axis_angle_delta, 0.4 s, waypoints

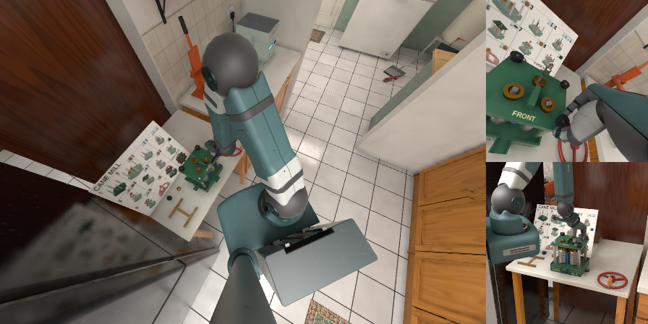R 427 150 187, 0 0 -100, 94 34 0, 14, tips 17 26 124, 15 67 126, 7 44 72. Base. Camera -2 151 929, 41 -15 -90, -35 -94 0

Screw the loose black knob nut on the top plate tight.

position: 0.0 -0.1 0.0; rotation: 0.55 -0.02 -0.83 0.3; gripper: 1.1; thumb: -1.7 0.4 0.0; index: 1.5 -0.4 0.0; middle: 0.0 0.0 0.0
base: -0.1 0.0 0.0
